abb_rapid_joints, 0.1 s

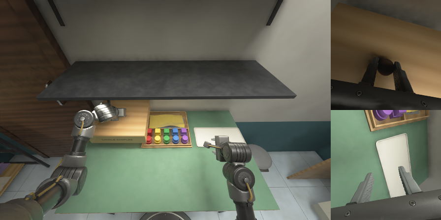R joints -5 3 -3 130 6 -91 -92, 457 -261 906, 57 0 -82, 82 0 57, 52. L joints 28 16 -6 99 -57 -75 -113, 653 275 955, 68 2 -73, 3 -100 0, 31. Torso joints 819. Base. Head 0 46. Camera 132 0 1516, 70 0 -72, 0 -100 0
T_ROB_R: MoveAbsJ [-5.0,2.6,-3.1,130.4,5.7,-90.6,-91.6], vmax, fine, tool0;
T_ROB_R: g_MoveTo 52.5;
T_ROB_L: MoveAbsJ [27.7,16.3,-5.9,99.0,-57.0,-74.7,-112.7], vmax, fine, tool0;
T_ROB_L: g_MoveTo 31.2;
Set_torso [818.6];
Set_base [0.0,0.0,0.0];
Set_head [0.0,45.9];

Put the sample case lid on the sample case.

T_ROB_R: MoveAbsJ [-5.1,2.5,-3.0,130.5,5.8,-90.7,-91.9], vmax, fine, tool0;
T_ROB_L: MoveAbsJ [29.0,15.0,-13.4,99.5,-51.6,-77.3,-111.3], vmax, fine, tool0;
T_ROB_L: g_MoveTo 0.0;
